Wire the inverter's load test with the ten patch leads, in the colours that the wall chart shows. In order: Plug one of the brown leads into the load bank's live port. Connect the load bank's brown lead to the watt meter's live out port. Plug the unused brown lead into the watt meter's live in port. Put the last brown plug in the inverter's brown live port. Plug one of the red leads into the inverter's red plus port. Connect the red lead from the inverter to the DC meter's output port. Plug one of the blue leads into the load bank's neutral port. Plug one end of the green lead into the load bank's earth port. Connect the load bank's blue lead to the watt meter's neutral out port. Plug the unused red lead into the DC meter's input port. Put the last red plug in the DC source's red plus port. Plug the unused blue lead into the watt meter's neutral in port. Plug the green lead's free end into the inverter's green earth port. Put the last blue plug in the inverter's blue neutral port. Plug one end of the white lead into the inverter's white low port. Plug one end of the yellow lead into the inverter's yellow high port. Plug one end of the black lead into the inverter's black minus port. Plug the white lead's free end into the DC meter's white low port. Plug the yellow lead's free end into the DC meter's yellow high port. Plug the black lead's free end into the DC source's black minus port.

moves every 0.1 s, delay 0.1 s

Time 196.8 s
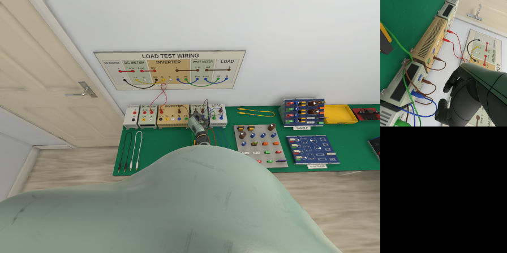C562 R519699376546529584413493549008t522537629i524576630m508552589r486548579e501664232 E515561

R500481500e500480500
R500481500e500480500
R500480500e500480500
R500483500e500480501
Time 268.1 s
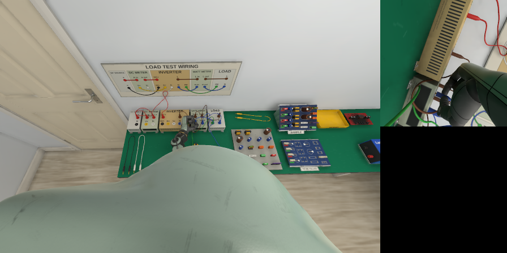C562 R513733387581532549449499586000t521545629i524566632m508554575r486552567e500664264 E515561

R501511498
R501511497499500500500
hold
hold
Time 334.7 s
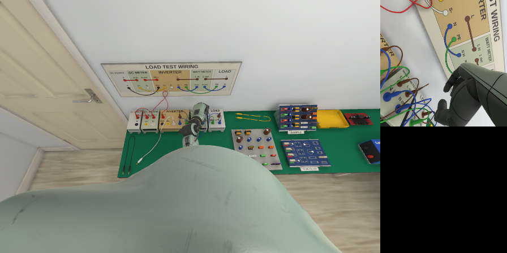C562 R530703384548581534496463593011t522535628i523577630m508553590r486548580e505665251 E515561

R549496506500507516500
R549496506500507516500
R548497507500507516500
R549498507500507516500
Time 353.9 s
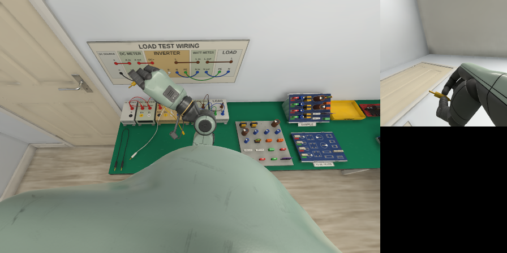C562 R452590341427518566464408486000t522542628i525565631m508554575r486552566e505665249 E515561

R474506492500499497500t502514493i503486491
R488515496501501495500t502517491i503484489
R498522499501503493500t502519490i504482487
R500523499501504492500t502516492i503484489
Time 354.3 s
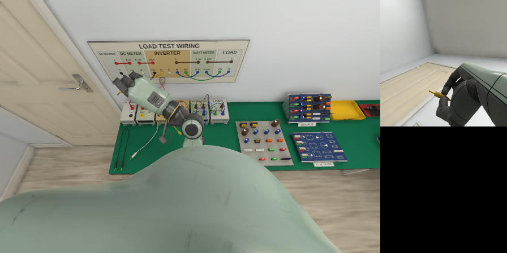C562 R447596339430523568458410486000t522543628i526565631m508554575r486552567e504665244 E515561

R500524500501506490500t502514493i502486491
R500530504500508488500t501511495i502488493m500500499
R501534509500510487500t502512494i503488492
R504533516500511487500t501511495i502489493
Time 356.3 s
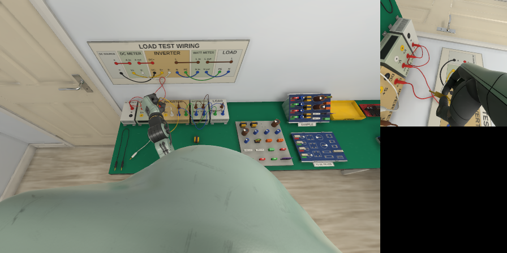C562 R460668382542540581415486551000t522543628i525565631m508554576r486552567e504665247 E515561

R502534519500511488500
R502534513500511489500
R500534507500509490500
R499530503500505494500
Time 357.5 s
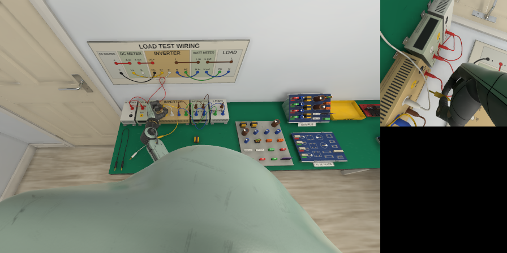C562 R462688387560531574423499563000t522542628i525565631m508554575r486552567e499665255 E515561

R502506495
R502512492
R502514490
R502514491
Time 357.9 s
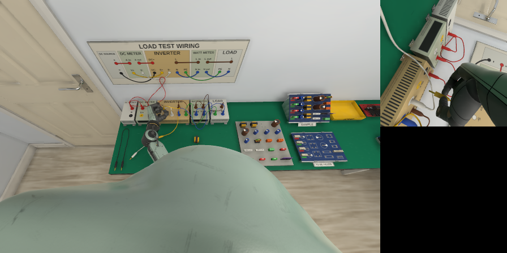C562 R462693383560531574423499563000t522542628i525565631m508555575r486552567e500665252 E515561

R501515495
R501515499
R500510502
R499505503
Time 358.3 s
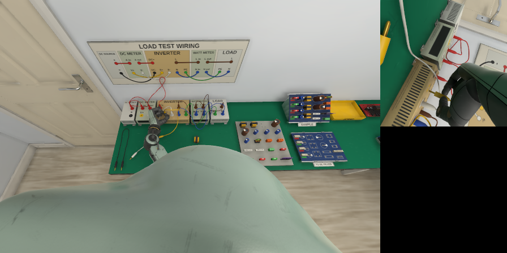C562 R463698383560531574423499563000t522542628i525565631m508555575r486552567e501665252 E515561

R499501506
R499500508
R499500507
R499500505
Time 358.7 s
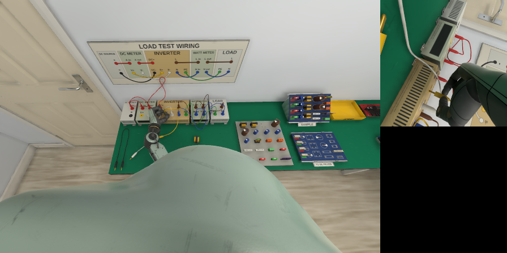C562 R462698386560531574423499563000t522542628i525565631m508555575r486552567e499665254 E515561

R499500503
hold
hold
R500501500
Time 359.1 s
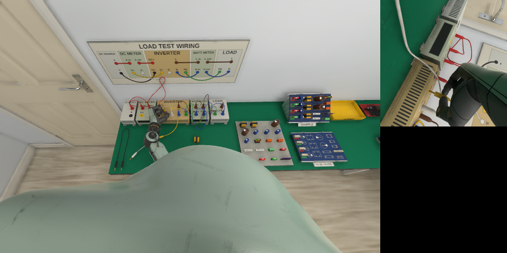C562 R462698386560531574423499563000t522542628i525565631m508555575r486552567e499665255 E515561

R500502500
R500503500
R500503500
R500503500
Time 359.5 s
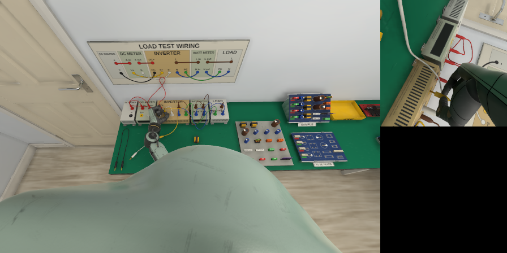C562 R462699386560531574423499563000t522542628i525565631m508555575r486552567e499665255 E515561

hold
R500502499t501511495i502489493
Rt502514494i503487492
Rt502516492i503485490
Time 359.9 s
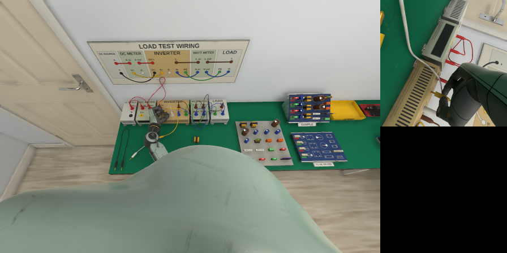C562 R462700386560531574423499563000t522542628i525565631m508555575r486552567e498665255 E515561

Rt503519490i504482488
Rt504522487i505479485m500499501
R501502499t504525484i505476481
R502503499
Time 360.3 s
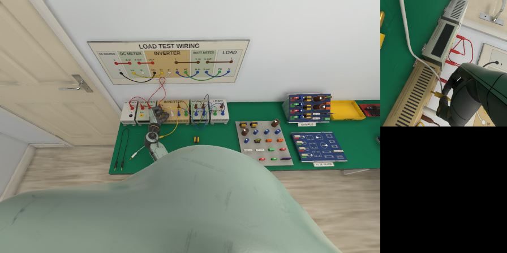C562 R462700386560531574423499563000t522543628i525565631m508554576r486552567e499665255 E515561

R502504499
R501506499
R502508498
R502510498
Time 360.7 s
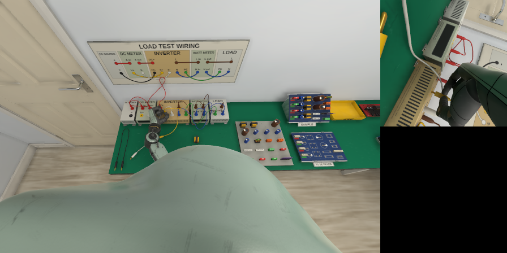C562 R462701386560531574422499563000t522543628i525566631m508554576r486552567e499665255 E515561

R502510498t504527484i506474481
R502511497
R503513497
R503514498t506526483i507472479
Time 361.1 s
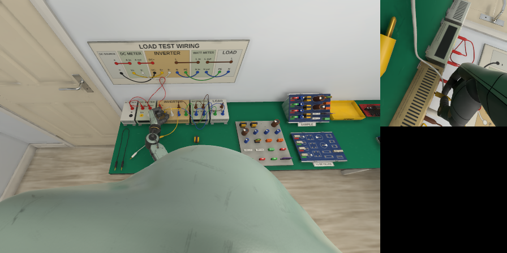C562 R462703386560531574422498563000t520545629i524566632m508554576r486552567e498665256 E515561

hold
hold
hold
R502504499499500500500t507525484i506473480r500499501
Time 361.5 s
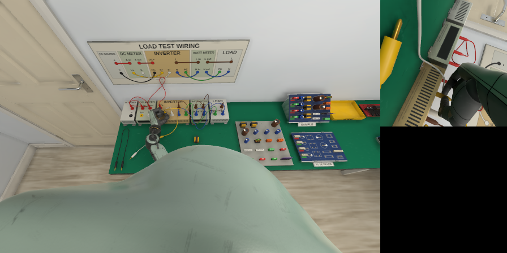C562 R462704386560532574422498563000t519545629i524566632m508554576r486552567e498665256 E515561

R501501499t505517490i504482487m500499504r500498504
R500500499t504503497i501498495m500498509r500499506
Rt502494500i499508498m500500508r500498510
Rt503493501i499509499m500500508r500498508
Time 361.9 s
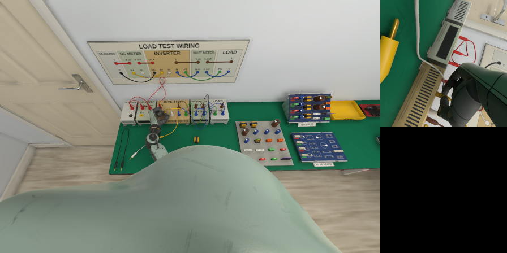C562 R462703386560532574423499563000t521544628i525569630m508552584r487550574e498665255 E515561

Rt501493501i498508500m499500506
Rt500497500i499503500r500499502
Rt499500500i500499500
R498499498t500501500r500500501
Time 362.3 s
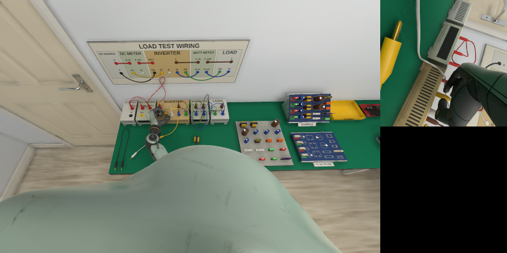C562 R462704385560532574423499563007t522537629i524575630m508552589r487548579e499665255 E515561

R496497495
R492493490
R489489486
R487483483497499502500
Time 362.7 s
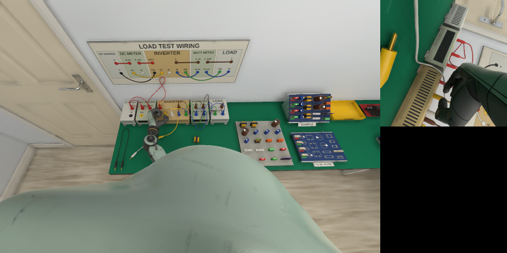C562 R458700380559533574422499563005t522538629i524574630m508552589r487548580e499665253 E515561

R486478483493498504500
R487478484490497506500
R488481486488497507500
R487482486486496507500
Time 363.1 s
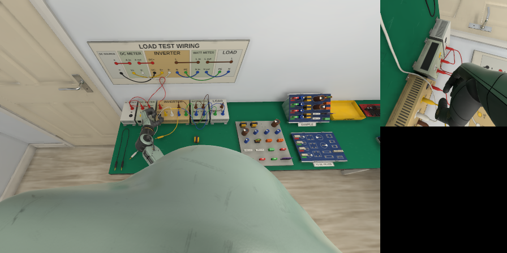C562 R451691373552549570419501559005t522538629i524574630m508552589r487548580e501665250 E515561

R485482485485496508500
R484485483484496508500
R483488481484495508500
R482491480484495509500
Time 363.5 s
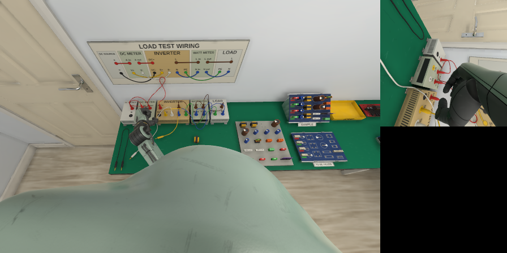C562 R444686365541568561415504553005t522538629i524574630m508552589r487548580e499665252 E515561

R482494481484496509500
R482497481484496508500
R482500481484496508500
R481502481484496509500
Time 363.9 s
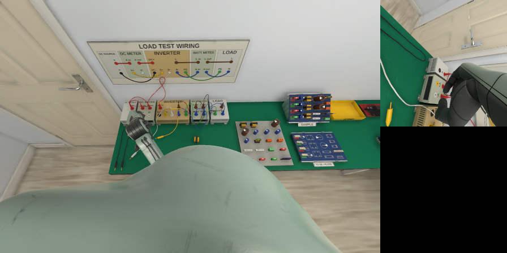C562 R435685356528585545411505545005t522538629i524574630m508552589r487548580e497665256 E515561

R482504480484496509500
R482505481484496508500
R482507481484496508500
R482509481484496509500
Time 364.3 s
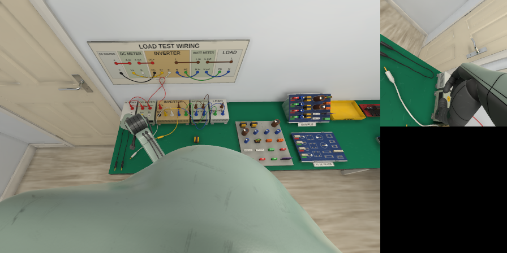C562 R426688346514596525408504538005t522538629i524574630m508552589r487548580e494664260 E515561

R482509482484496509500
R482510482484495508500
R482511482484495508500
R482512482484496509500
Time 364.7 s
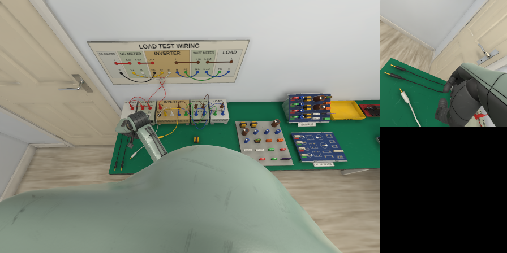C562 R418693336501600502405500531005t522538629i524574630m508552589r487548580e493663263 E515561

R483512482485496509500
R483514482485496508500
R483516483485496508500
R485515485486496508500
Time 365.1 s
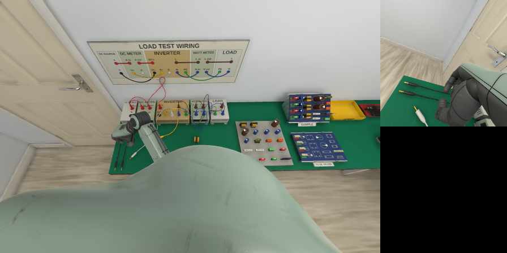C562 R408700326488596475403494524005t522538629i524574630m508552589r487548580e492663266 E515561

R488514487488497507500
R492513491490498506500
R495511495493498504500
R498507497496499502500
